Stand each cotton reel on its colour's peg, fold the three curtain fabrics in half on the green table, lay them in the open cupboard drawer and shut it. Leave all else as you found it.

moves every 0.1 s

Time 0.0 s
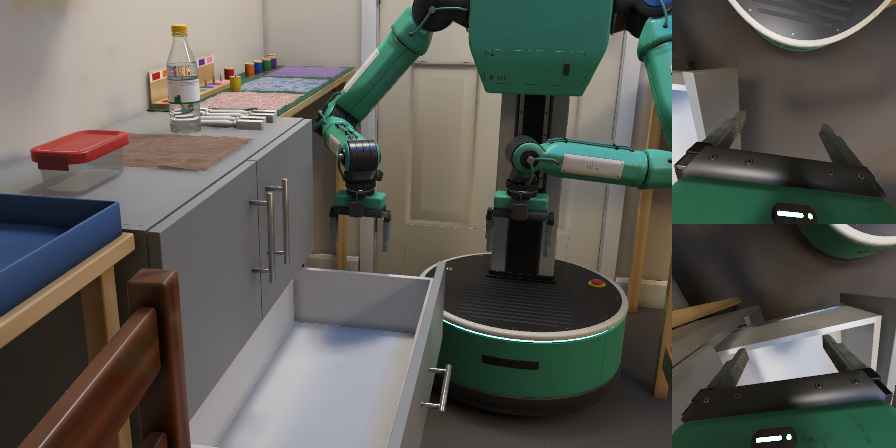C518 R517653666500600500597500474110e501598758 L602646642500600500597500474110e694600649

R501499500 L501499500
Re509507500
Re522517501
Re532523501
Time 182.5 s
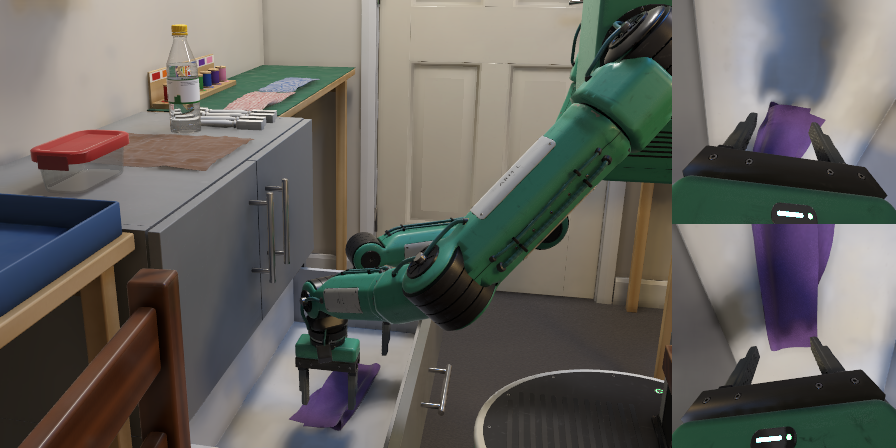C518 R518688606499600500402499520065e609623627 L500691560500600500402500520067e544599487

R507506496 L509502501
R507507496500500500486 L510503501500500500484
R506508497 L510505500
R505509498 L508506500
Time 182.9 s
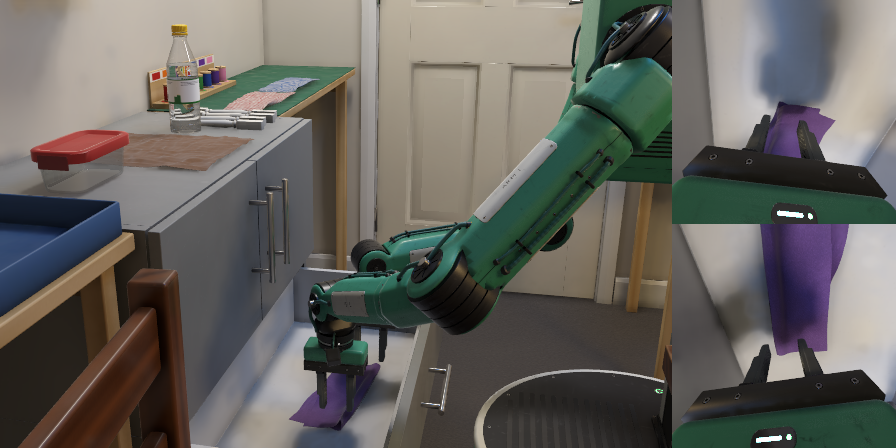C518 R521692605500600500402500520040e611623627 L504693561500600500402500520040e546600486

R503510499 L505508500
R501510499 L502509501
R500509500 L501509500
R500507500 L501507500
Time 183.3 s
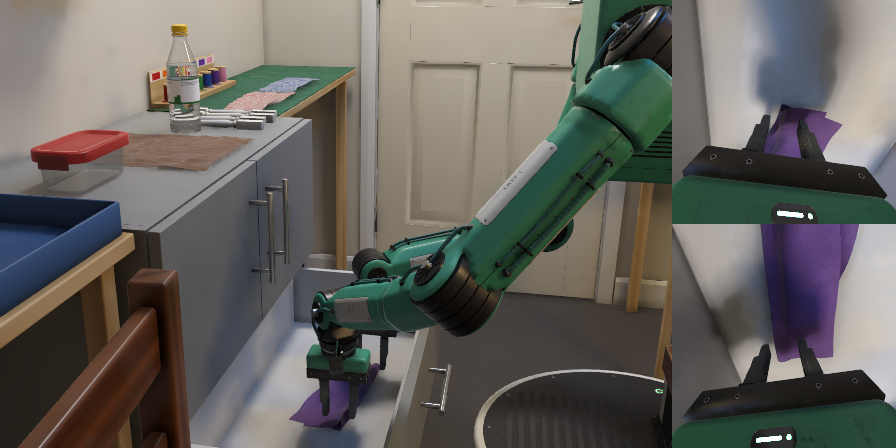C518 R521696604500600500402500520040e611623626 L505697561500600500402500520040e547601488

R500505500 L500505500
R500503500 L500503500
L501501500
R501500500 L501500500
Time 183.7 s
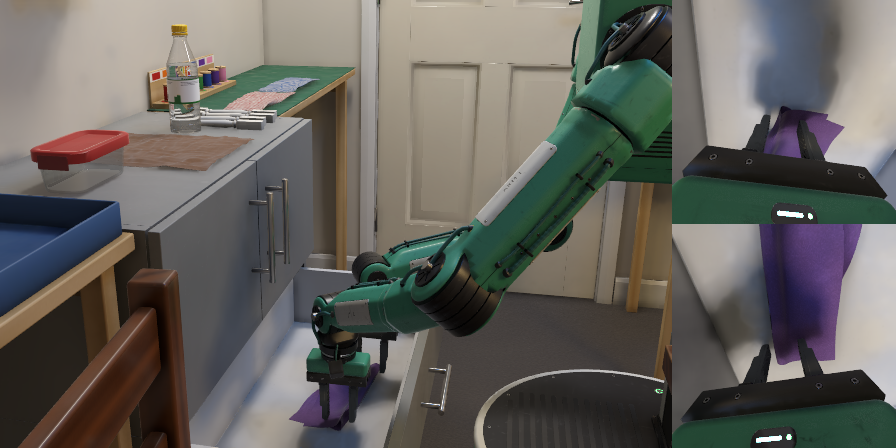C518 R521698604499600500402499520040e610623626 L505698561500600500402500520040e547602489

hold
hold
R500499500500500500494 L500499500500500500494
hold
hold
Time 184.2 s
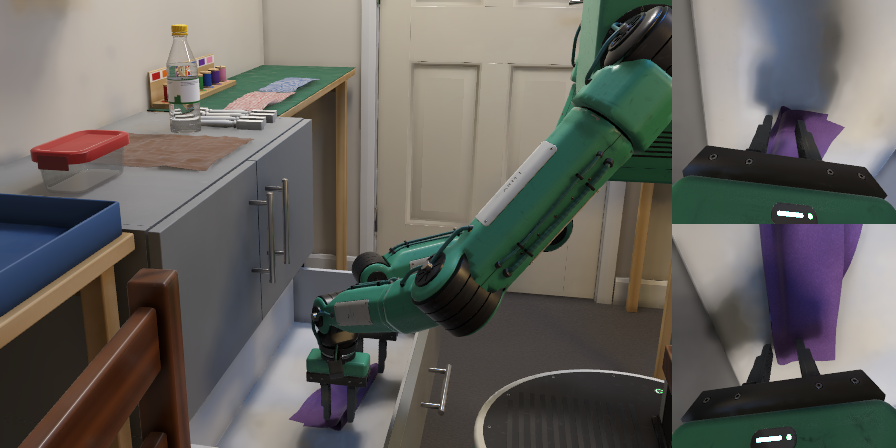C518 R521698604500600500402500520034e610623626 L505698561500600500402500520034e547602489

hold
R500499500500500500495 L501499500500500500495
hold
hold
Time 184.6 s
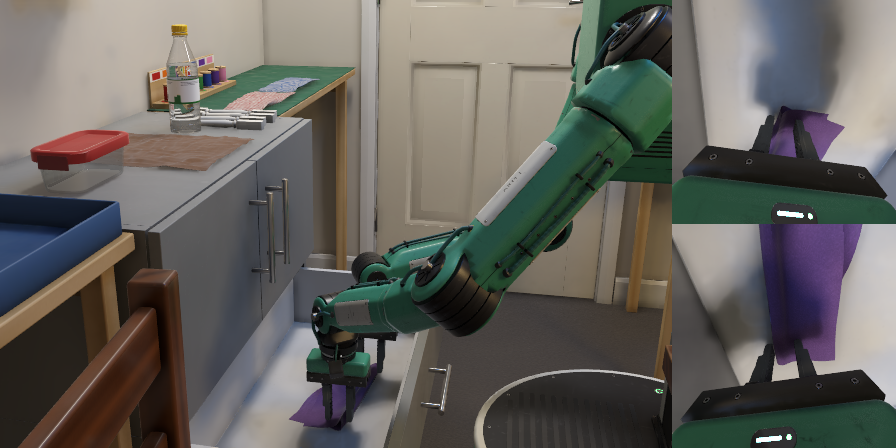C518 R521698604500600500402500520029e610623626 L505698561501600500402501520029e547602489

R501499500500500500494 L500499500500500501495
hold
hold
R500500500500500500495 L501499500500500500494
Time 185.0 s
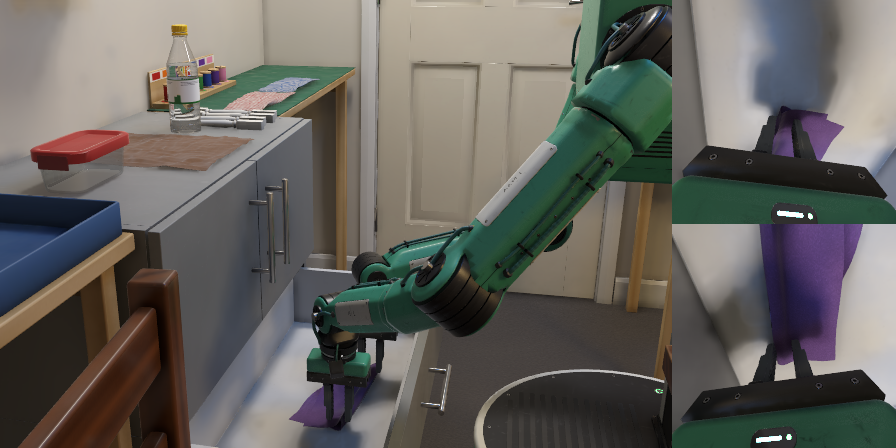C518 R521698604500600500402500520018e610623625 L505698561500600500402500520018e548602489

hold
R500499500
R501498500500500500494 L500499500500500500494
hold
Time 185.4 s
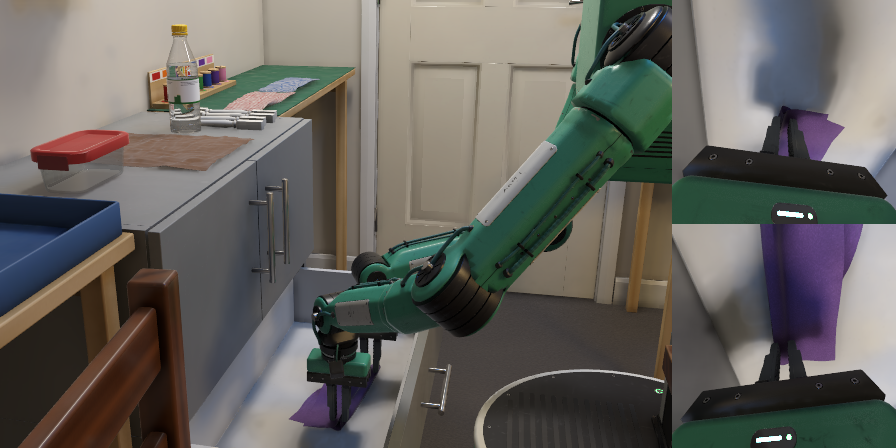C518 R521698604500600500402500520012e610623625 L505698561500600500402500520012e548602489

hold
R500500500500500501488 L501499500500500500488
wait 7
L500499500
hold
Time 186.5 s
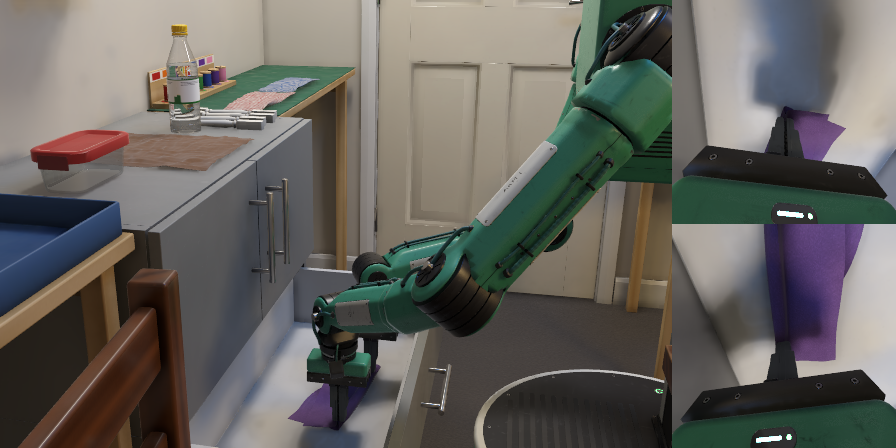C518 R521698604499600500402499520000e610623625 L505698561500600500402500520002e548602489

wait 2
R501498501
R501497501
R501495501500500499500
R500494501500500499510e497499504
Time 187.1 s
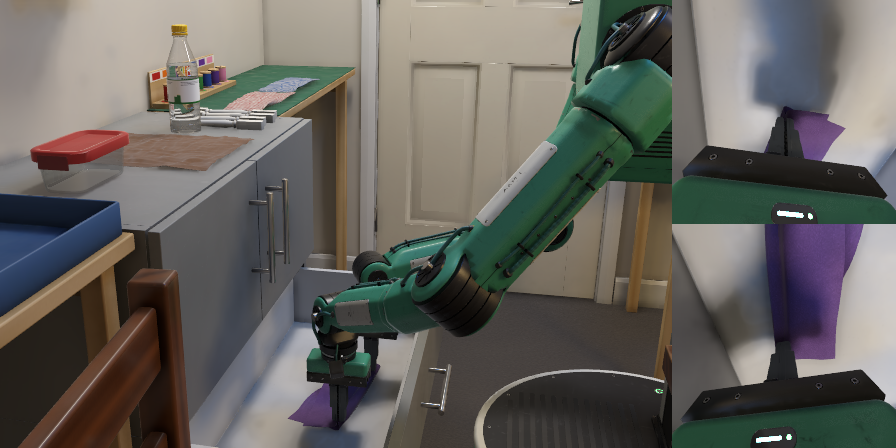C518 R521697605500600500402500520000e611623626 L505698561500600500402500520002e548602489

R500494501
R501495502500500500532
R501496501
hold
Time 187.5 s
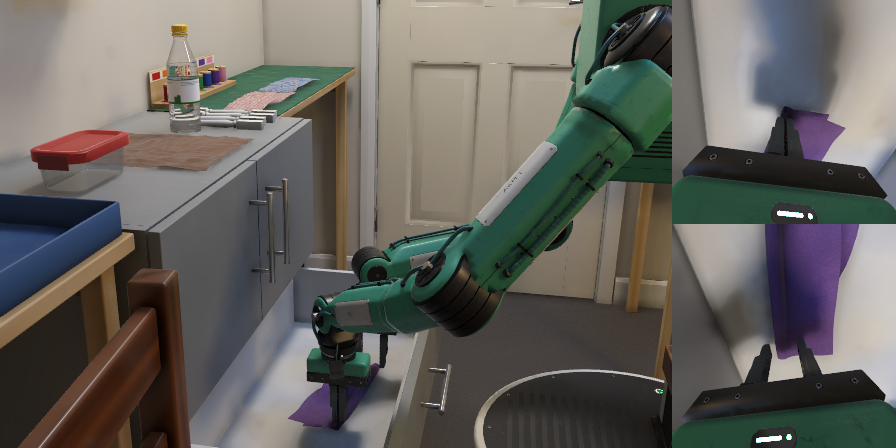C518 R521695605500600500402500520038e611623627 L505698561500600500402500520002e548602489

hold
R500500500500500500504
R500502500
R501504500
